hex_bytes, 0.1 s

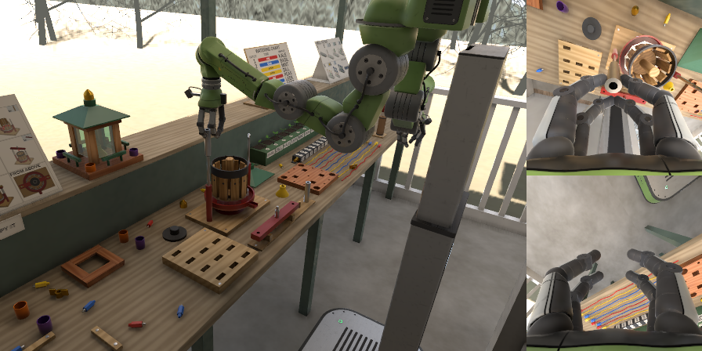R 674 576 1554, 0 100 0, -93 0 -37, 36, tips 19 -26 146, 18 26 146, -18 25 146, -18 -25 146. L -148 426 1157, 0 100 -2, 31 1 95, 16, tips 18 14 146, 18 -17 146, -18 -5 145, -18 6 145. Base. Camera 785, 2 44 90, 100 -5 0

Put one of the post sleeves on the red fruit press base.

800800800800800800B568008008008008008008008008008008008008047FC82D800800800FEA800800800800800800800800800800800800800800800
